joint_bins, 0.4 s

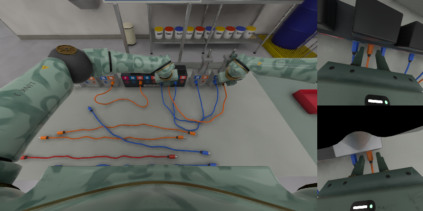R joints 99 51 -118 89 -137 65 -149, 590 -385 59, 40 -23 -89, 1 -97 25, 34. L joints 92 3 -108 72 -130 64 -114, 584 -57 60, 41 -19 -89, 0 -98 20, 34. Torso joints 320. Base. Head 0 58. Camera 142 0 521, 53 0 -85, 0 -100 0

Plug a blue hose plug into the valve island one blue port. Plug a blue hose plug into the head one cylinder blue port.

135 134 126 141 124 136 130 80 134 133 128 143 125 133 135 80 128 128 128 128 128 128
